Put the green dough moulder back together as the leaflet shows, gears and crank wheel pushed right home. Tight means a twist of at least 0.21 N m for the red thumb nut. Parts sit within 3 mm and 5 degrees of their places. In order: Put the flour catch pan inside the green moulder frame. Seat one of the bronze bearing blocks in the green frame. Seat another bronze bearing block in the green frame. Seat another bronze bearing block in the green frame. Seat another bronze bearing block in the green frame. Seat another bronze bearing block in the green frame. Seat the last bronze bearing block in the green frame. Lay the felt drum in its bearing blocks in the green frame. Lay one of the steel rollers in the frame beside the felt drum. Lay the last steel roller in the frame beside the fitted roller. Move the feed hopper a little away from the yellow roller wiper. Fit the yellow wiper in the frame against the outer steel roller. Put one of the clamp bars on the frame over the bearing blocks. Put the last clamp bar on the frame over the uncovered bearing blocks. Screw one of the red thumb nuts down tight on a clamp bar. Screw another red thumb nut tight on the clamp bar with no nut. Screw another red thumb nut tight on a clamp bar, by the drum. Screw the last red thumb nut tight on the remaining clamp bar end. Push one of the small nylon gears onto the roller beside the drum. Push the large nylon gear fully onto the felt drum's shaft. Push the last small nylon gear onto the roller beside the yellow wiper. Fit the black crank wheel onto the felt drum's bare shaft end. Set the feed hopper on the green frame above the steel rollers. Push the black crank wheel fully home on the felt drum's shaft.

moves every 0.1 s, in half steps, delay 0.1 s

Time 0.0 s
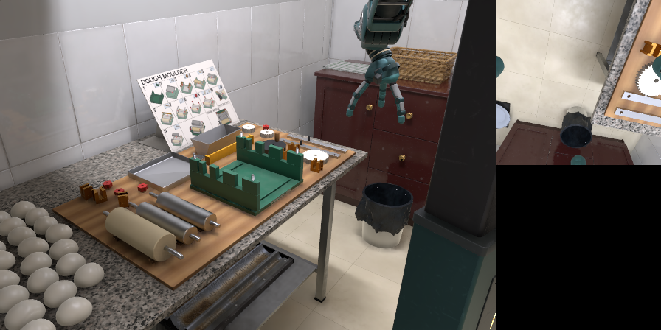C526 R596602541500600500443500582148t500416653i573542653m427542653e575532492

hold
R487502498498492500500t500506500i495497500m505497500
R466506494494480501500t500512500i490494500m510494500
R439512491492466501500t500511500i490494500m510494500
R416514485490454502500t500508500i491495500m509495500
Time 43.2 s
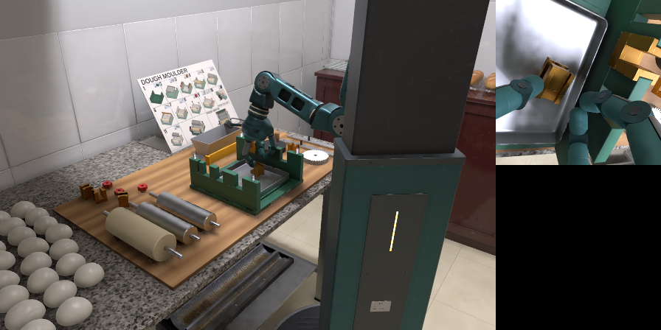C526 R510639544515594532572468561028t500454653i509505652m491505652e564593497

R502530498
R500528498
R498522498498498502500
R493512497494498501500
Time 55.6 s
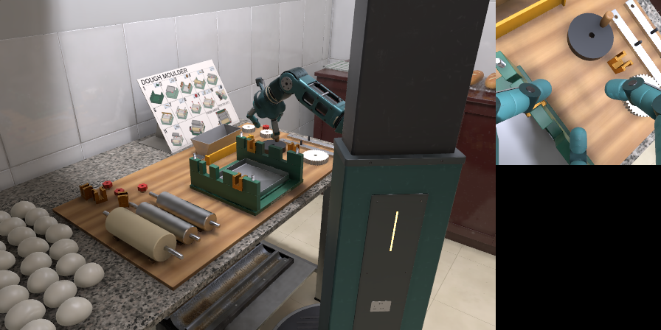C526 R519621568508585551596508472058t500463652i533519652m468519652e573594489

R552518602477536508500
R554518600477534508500
R555518597478534510500
R557518597478534512500
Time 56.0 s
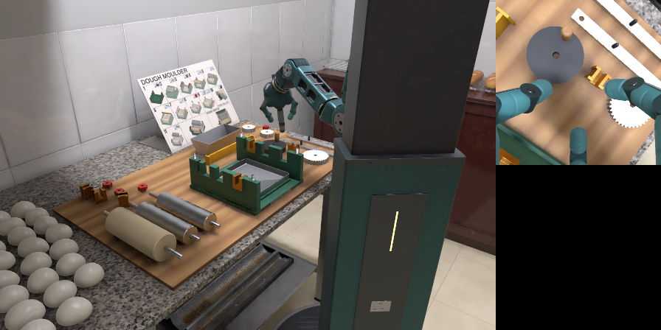C526 R529625586514593535586506450058t500463652i533519652m468519652e566592502

R561516596478532512500
R563514594478532514500
R564514590480530514500
R563512586481530516500
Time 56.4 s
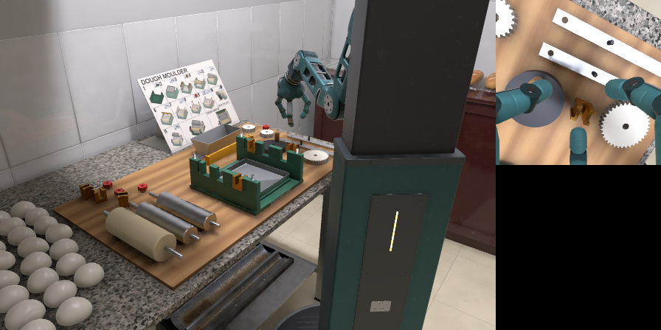C526 R541629606510598515571503429058t500463652i533519652m468519652e564587522

R557510577485528515500
R546506560488522512500
R532504539493514507500
R515502515
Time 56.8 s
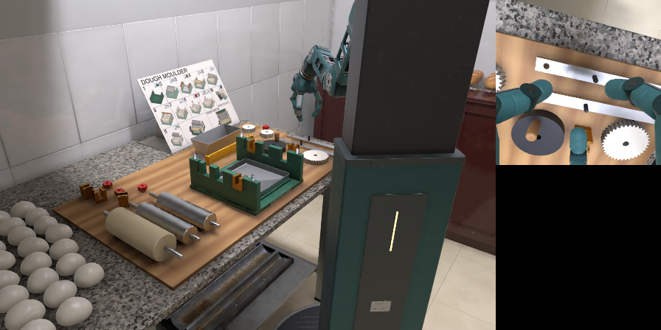C526 R554631623501600500554500416058t500463652i533519652m468519652e569575543

R502502502
hold
R498500500500500500500
R500500500
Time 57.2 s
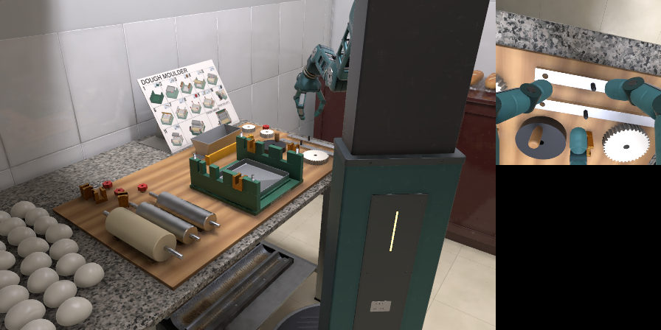C526 R555631624500600500553500415058t500463652i533519652m468519652e569575543

B500500502
B500500511
B500500524
R496500499 B500500537
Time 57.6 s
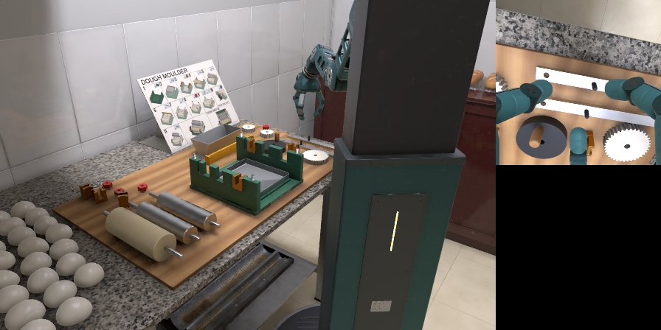C526 R552631623500600500555500416058t500463652i533519652m468519652e567575543

B500500548
B500500558
B500500567
R498500498 B500500573
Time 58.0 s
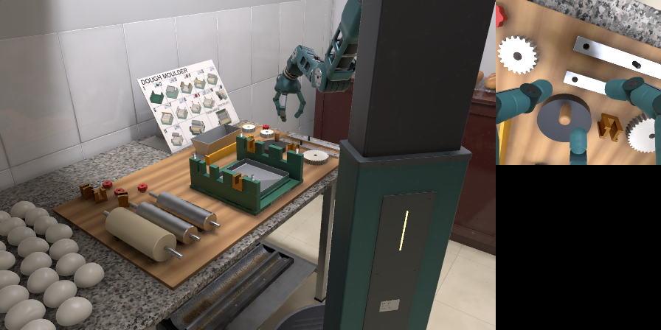C526 R532631619500600500565500424058t500463652i533519652m468519652e558575541

B500500577
B500500577
B500500577
B500500575
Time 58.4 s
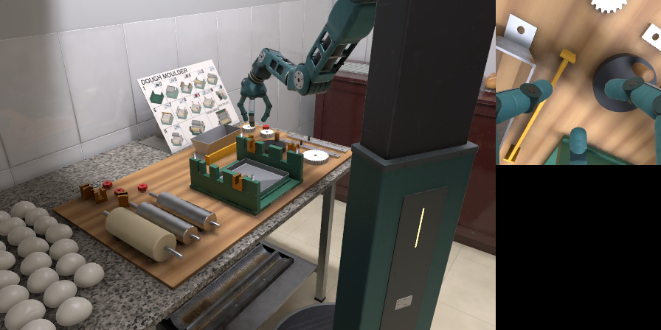C526 R500631606500600500580500440058t500463652i533519652m468519652e543575536

B500500569
B500500561
B500500551
R502498502 B500500540
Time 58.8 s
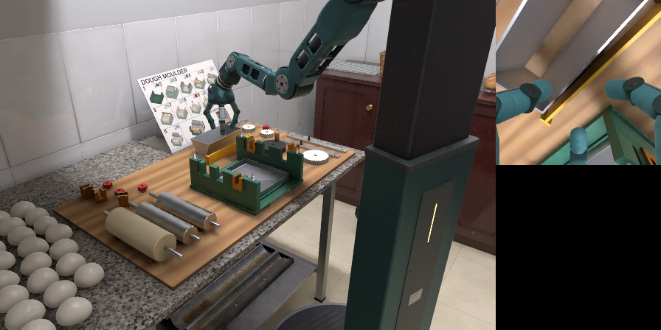C526 R473631588500600500591500458058t500463652i533519652m468519652e530575528

B500500528
R503500504 B500500515
B501500508
B502500512
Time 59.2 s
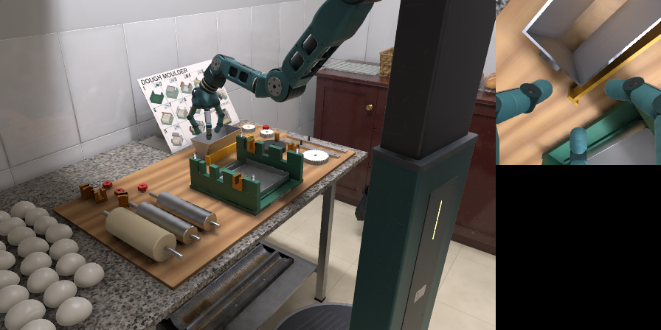C526 R463631579500600500594500466058t500463652i533519652m468519652e525575524

B503500526
B505500540
R497500496 B507500552
B509500562
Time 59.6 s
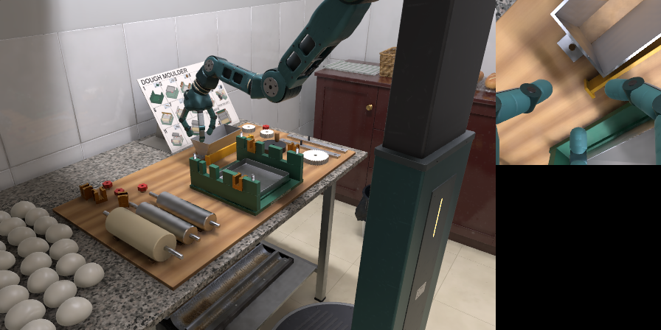C526 R453631570500600500597500475058t500463652i533519652m468519652e517575520

B510501570
B511501575
R498500498 B511501576
B510501575
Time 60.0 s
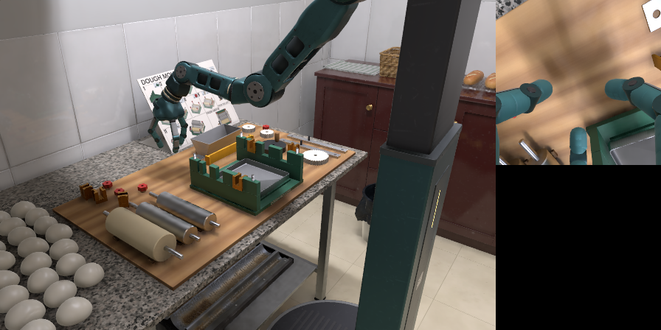C526 R434631549500600500600500492058t500463652i533519652m468519652e508575513

B510501571
B509501565
R502500502 B508500557
B506500546
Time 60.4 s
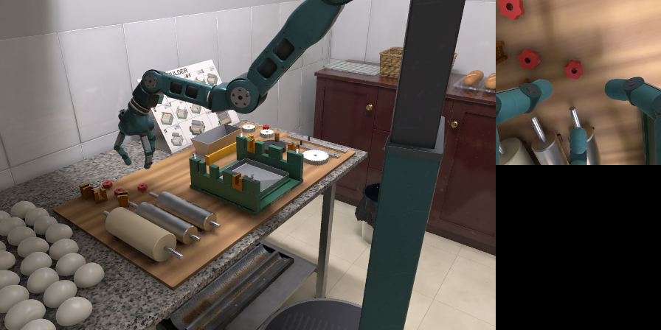C526 R416631518500600500599500516058t500463652i533519652m468519652e495575499

B505500533
R500498502 B503500519
R501498504
hold
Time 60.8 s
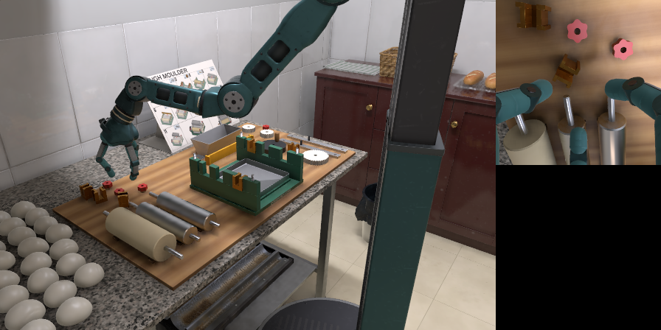C526 R411631506500600500597500524058t500463652i533519652m468519652e493575495

R502500502
hold
hold
hold
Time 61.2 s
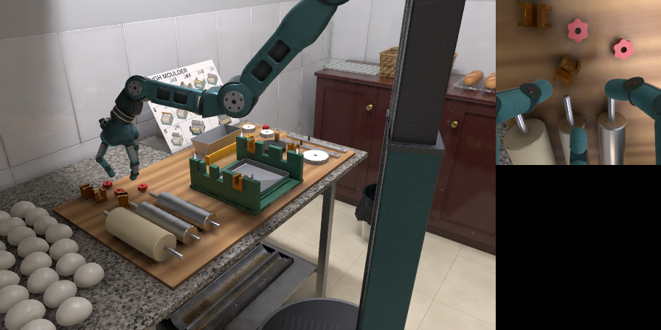C526 R411631507500600500597500524058t500463652i533519652m468519652e493575495

Rt500493500i491495501m509495501
Ri493496502m507496502
Ri493496502m507496502
Ri492495501m508495501
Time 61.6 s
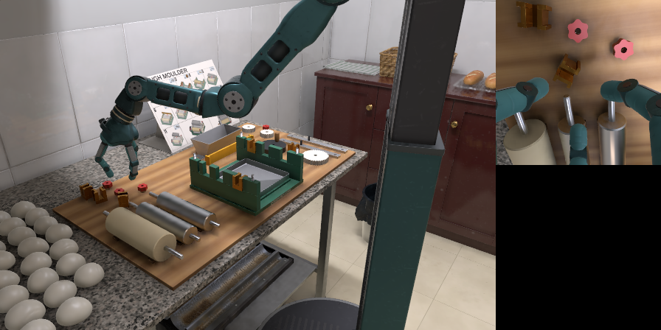C526 R411631507500600500597500524053t500457652i527515654m474515654e493575495

Ri490494500m510494500
Ri489494498m511494498
Ri490494498m510494498
hold
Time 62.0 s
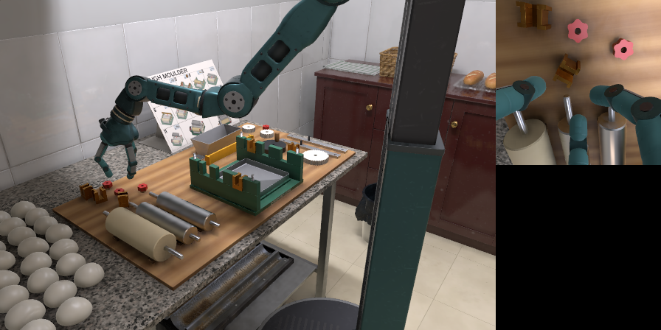C526 R411631507500600500597500524039t500456652i517510654m483510654e493575495

hold
hold
hold
R500510500
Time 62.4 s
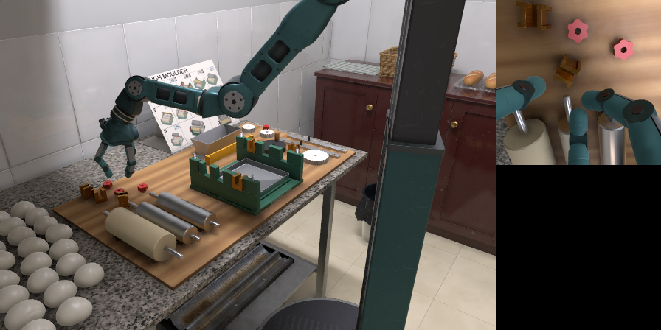C526 R411631507500600500597500524029t500456652i511506653m490506653e493575495

R500522500
R500536498
R500544498498498502500
R500548498
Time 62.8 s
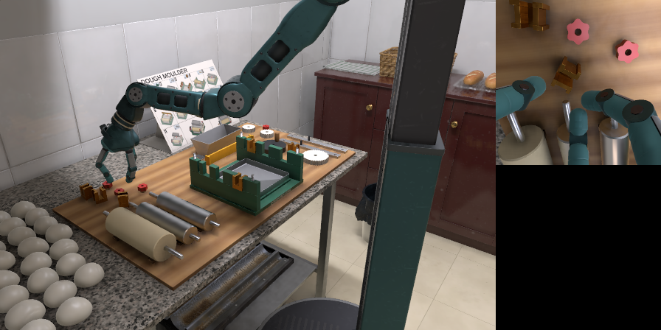C526 R411637506500600500597500524029t500456652i511506653m490506653e492575495

R500548500
R500546500500500502500
R500544498
R500540500
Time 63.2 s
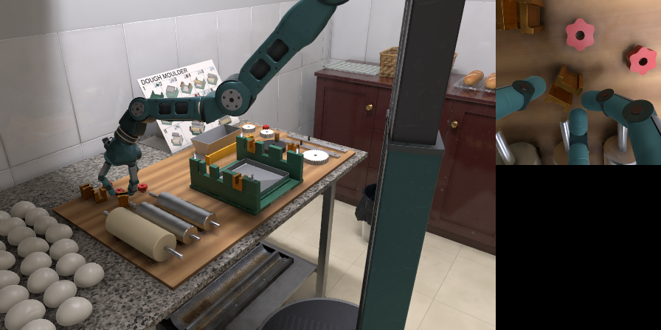C526 R411647506499600499597501525029t500456652i511506653m490506653e491574495

R500534500
R500526500
R500518500
R500510500
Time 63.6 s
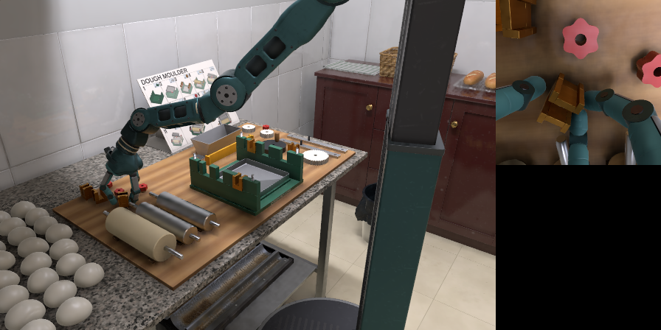C526 R411654506499600499597501525029t500456652i511506653m490506653e488571496

hold
hold
hold
Rt500517501
hold
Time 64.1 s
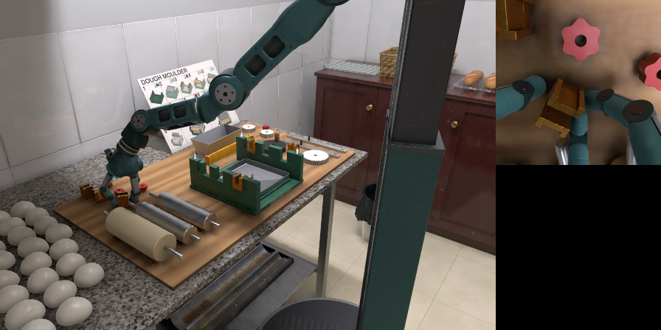C526 R411655506499600499597502525029t500456652i511506653m490506653e488570496

Rt500514500
Rt500517497
Rt500523493i499499499m501500499
Rt500526490i498499498m501499498
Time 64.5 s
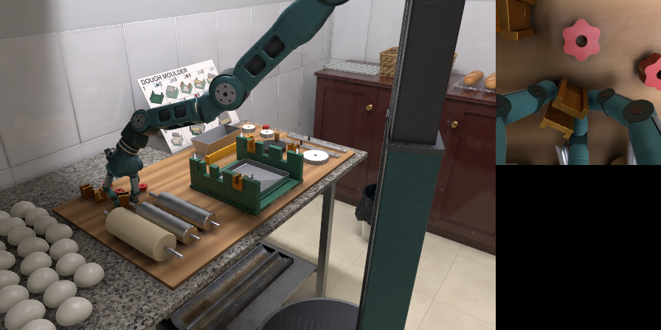C526 R411655506498600499597502525022t500468655i512507653m488507653e488571496

Rt500528488i496498497m503499497
Rt500528487i495497497m504498497
Rt500528487i494496497m505497498
hold
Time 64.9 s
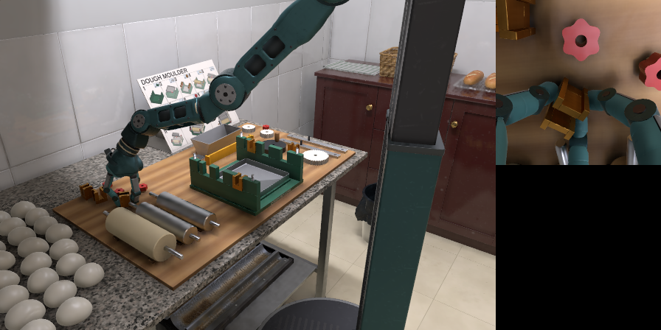C526 R411655506498600499597502525022t500469654i512507652m488507652e488571496

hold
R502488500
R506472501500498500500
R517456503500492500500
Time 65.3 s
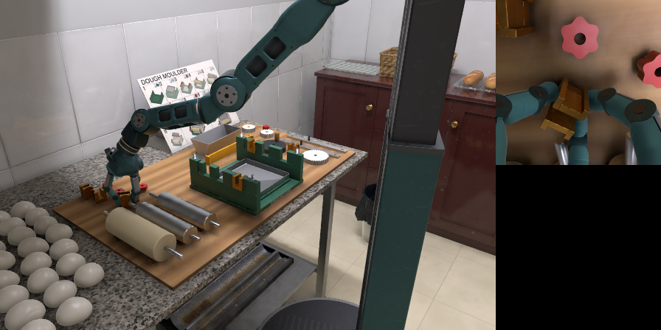C526 R412653506499600499597502525022t500469654i512507652m488507653e489571496

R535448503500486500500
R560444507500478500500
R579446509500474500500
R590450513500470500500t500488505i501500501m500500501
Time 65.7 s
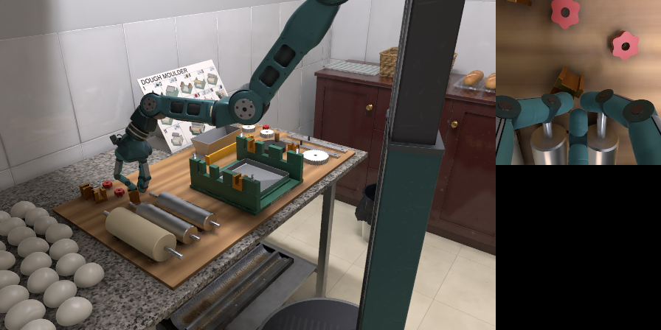C526 R423641507498600499592502539000t500494643i508504650m492505651e504582495

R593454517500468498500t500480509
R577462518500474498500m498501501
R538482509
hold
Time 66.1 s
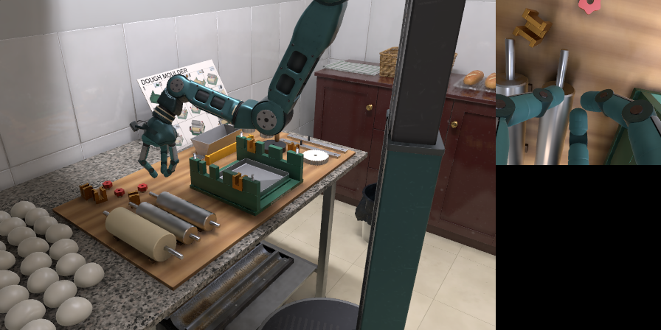C526 R438633510497600499584503554016t500475652i510506652m490506653e514587495

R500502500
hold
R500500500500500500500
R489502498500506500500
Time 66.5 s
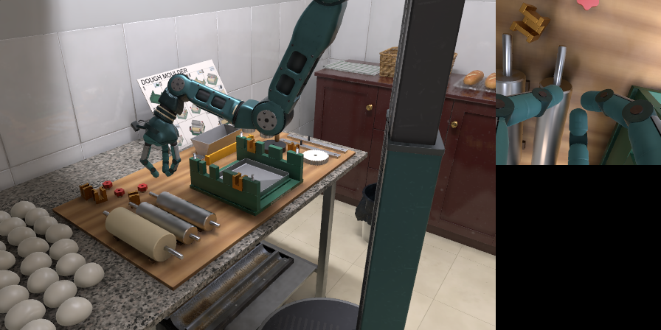C526 R438633510498600499584502554016t500474652i510506652m490506652e514587495

R475508495500514500500
R453514491500522500500
R439518489500528500500
R437522488500530500500
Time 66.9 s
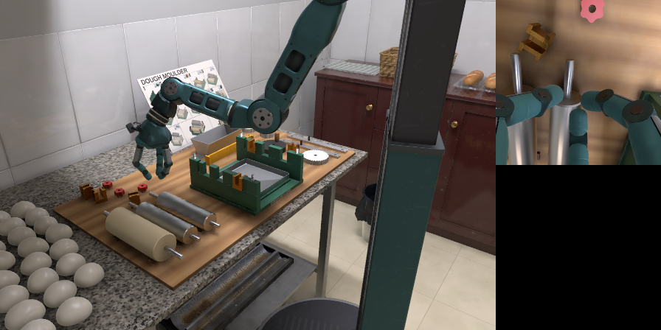C526 R429636509499600499591502541016t500474652i510506652m490506652e508585494

R445524490500528500500
R462524493500520502500
R477520496500512502500
R491514498
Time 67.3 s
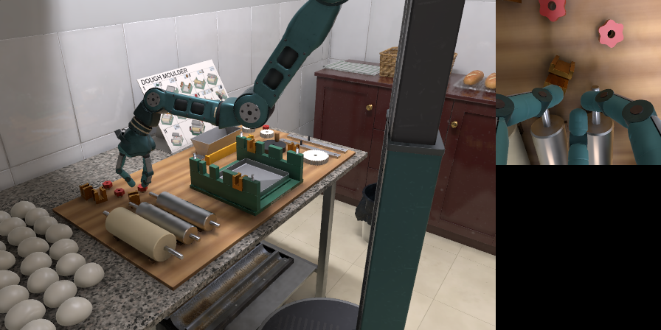C526 R421641507499600499596501527016t500474652i510506652m490506652e503582494

R498506498
hold
R500500500
Rt500495500
Rt500482500
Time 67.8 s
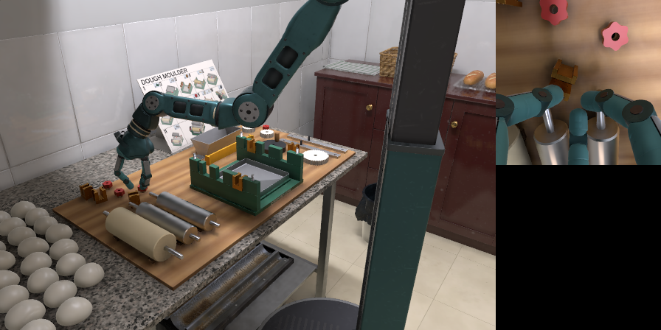C526 R420642507498600499597502526016t500474652i510506652m490506652e502581494

Rt500483500
hold
hold
hold
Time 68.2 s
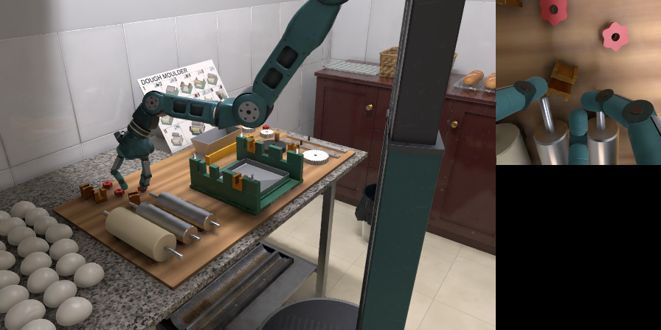C526 R420642507498600499597502526028t500456652i510506652m490506652e502581494

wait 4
R496502501500492500500
R494506501500482500500
R492514501500480500500
R494524501500482500500
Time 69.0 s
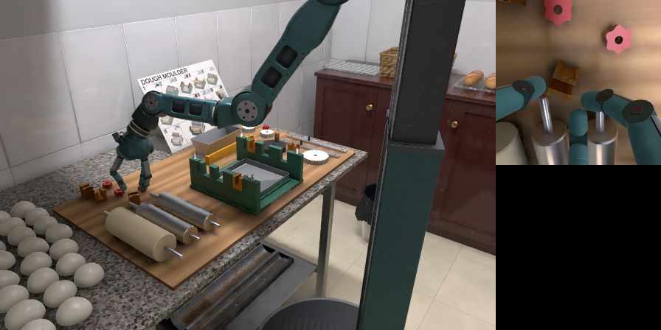C526 R419643507498600499594502534028t500456652i510506652m490506652e500580495

R496534501500488500500
R498536500
R500536500
R502532500
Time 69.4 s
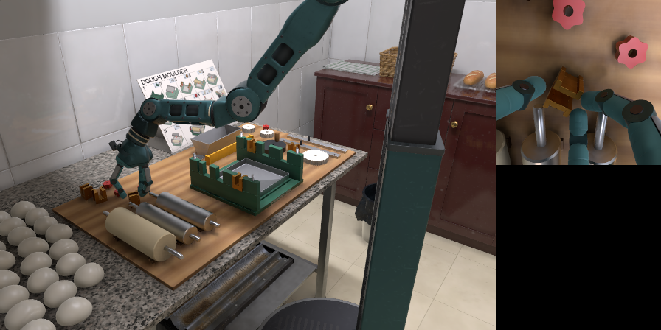C526 R419649507499600499592501540028t500456652i510506652m490506652e498578496

R500524500
R500516500
R500508500
hold
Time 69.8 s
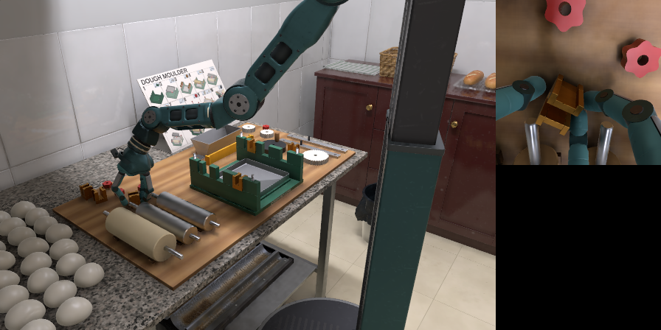C526 R419655507499600499592502540028t500456652i510506652m490506652e496577496

R500500500
hold
Rt500510500
Rt500517500
Rt500516500
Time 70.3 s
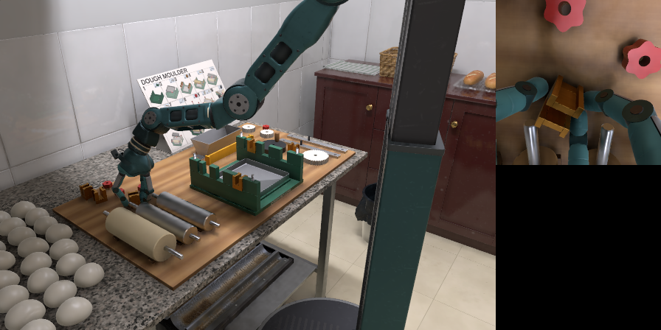C526 R419655507498600499592502540025t500462653i510506652m490506652e496577496

Rt500516499
Rt500518498
Rt500521495m502499499
Rt500525492i498499499m503498499
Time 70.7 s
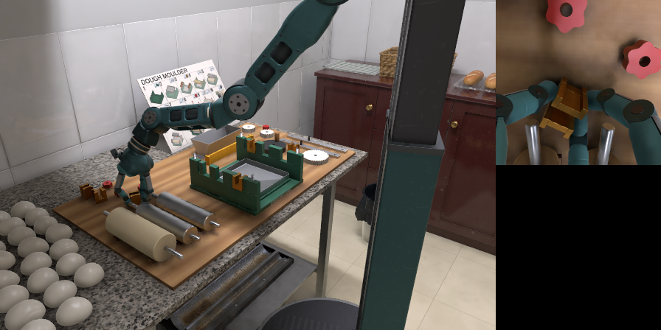C526 R418654507498600499592502540022t500468656i512507653m488507653e496577496

Rt500528488i497498498m504498498
Rt500528488i496498497m505497497
Rt500528488i495497497m506496497
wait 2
R502490500
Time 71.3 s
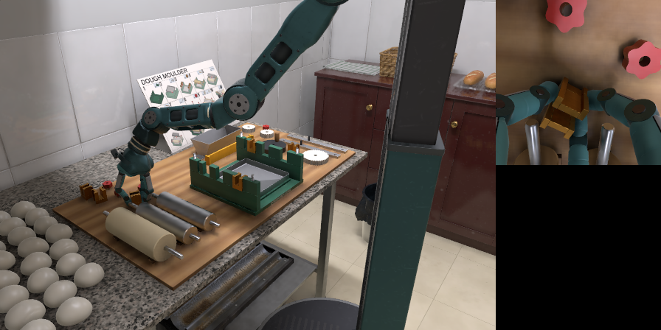C526 R419654507498600499592502540022t500469655i512507653m488507653e496577496

R504476499500498500500
R507454503500494500500
R520440506500492500500
R539434511500486500500
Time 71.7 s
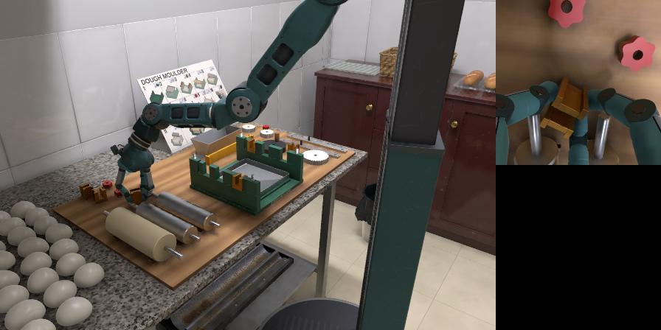C526 R420648507498600499590502543022t500469655i512507653m488507653e500580496

R558434514500480500500
R570440517500476500500
R581450519500476498500
R587456520500476498500
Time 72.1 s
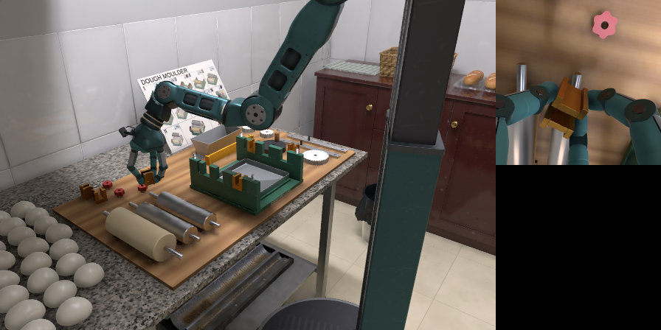C526 R431636510498600499585502553022t500469655i512507653m488507653e508584496

R591460519500476498500
R592464521500476498500
R590470524500478498500
R586480526500480498500
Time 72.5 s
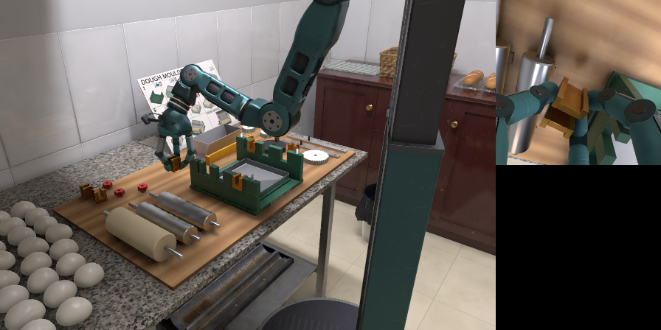C526 R452627515498600499573502569022t500469655i512507653m488507653e522589496

R581492527500482498500
R566504526500486498500
R549508521500490498500
R527506511
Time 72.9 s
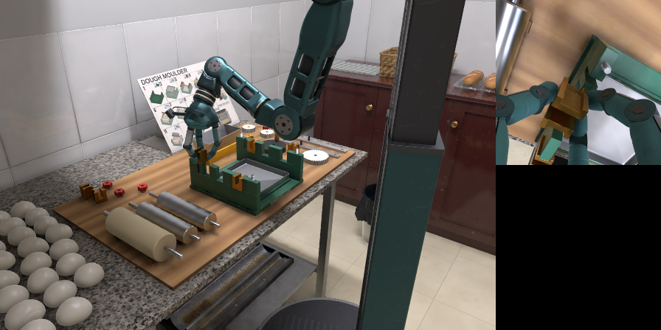C526 R468626520498600499564502577022t500469655i512507653m488507653e529591495

R507502505
hold
hold
R500498500498500500500
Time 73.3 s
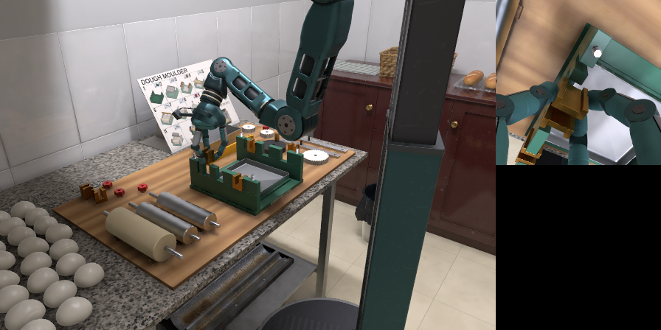C526 R470627521499600499563501577022t500469655i512507653m488507653e529591495

R500500500496500503500
R500504502496500503500
R498506502496500503500
R498508502496500503500
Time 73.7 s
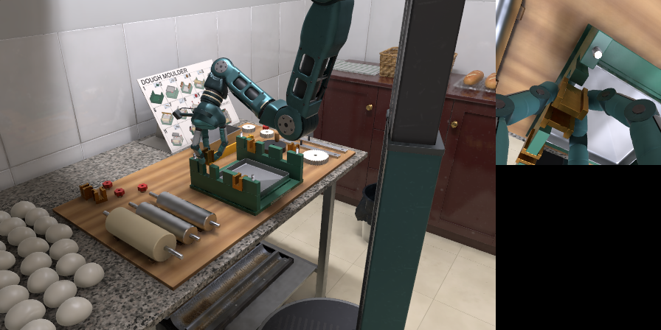C526 R470627521498600497563504577022t500469655i512507653m488507653e529591495

R498508502
R500510500
R500510500
R500510500
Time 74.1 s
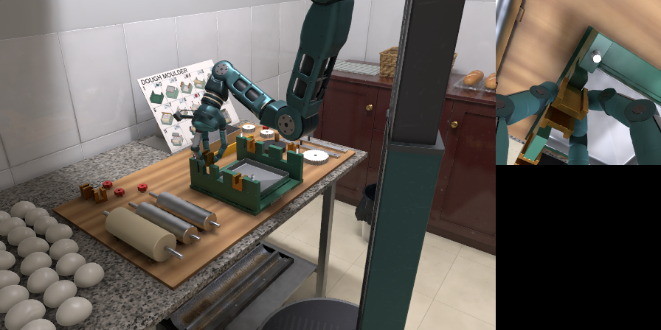C526 R470629522497600496563505577022t500469655i512507653m488507653e530591495

R500510500
R500512500
R500512500
R500510500
